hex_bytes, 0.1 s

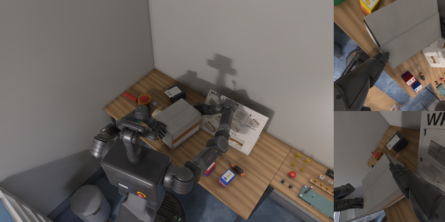R 150 1260 970, -89 22 -39, -23 53 82, 30, tips 55 104 74, 27 144 96, 4 154 101, -17 145 97, -40 123 85. L -33 1243 810, 80 32 -51, 11 -91 -39, 30, tips 55 -104 75, 25 -144 96, 5 -153 102, -18 -142 101, -40 -122 85. Base. Camera 2273, -3 78 62, 100 3 0

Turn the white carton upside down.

7F77AC82F7A4859825B148008008008008008008008008008008008008008008007EC8167C0800800800B0F8008008007FD80C80B800800800800800800800800800800800800
